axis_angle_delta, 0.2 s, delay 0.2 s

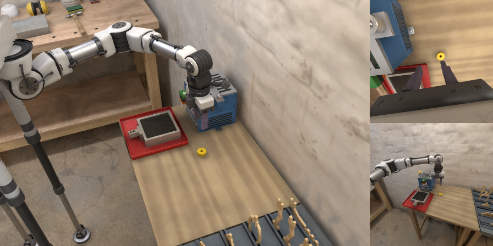R 786 -111 122, 0 0 -100, 28 -96 0, 46. Base. Camera 653 -978 865, 7 76 -65, 99 -14 -6

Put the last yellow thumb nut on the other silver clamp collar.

position: -0.7 -3.2 -7.2; rotation: 0.01 0.00 -1.00 5.1
base: 0.0 0.0 0.0
